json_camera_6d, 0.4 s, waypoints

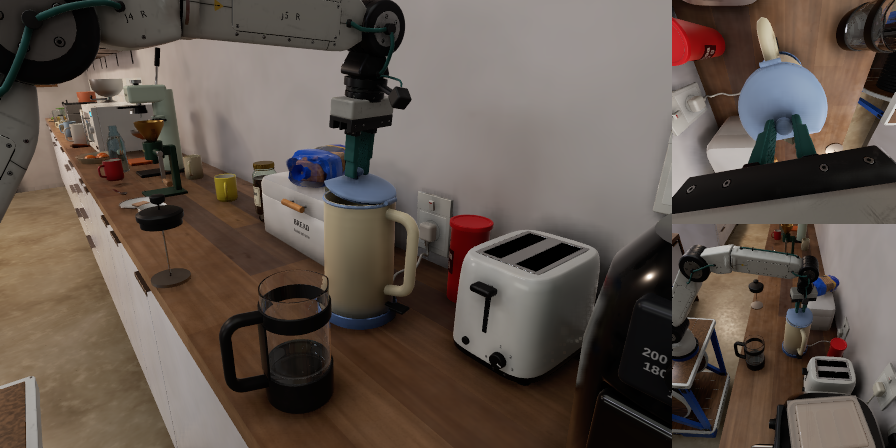R 37 -97 732, -7 91 41, -67 26 -70, 23. Camera 436, -2 -94 -34
{"arm": {"position": [0.037, -0.097, 0.732], "rotation": [0.743, 0.323, -0.586, -0.665, 0.264, -0.698], "gripper": 0.023}}

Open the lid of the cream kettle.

{"arm": {"position": [0.048, -0.112, 0.716], "rotation": [0.732, 0.421, -0.536, -0.665, 0.266, -0.698], "gripper": 0.015}}
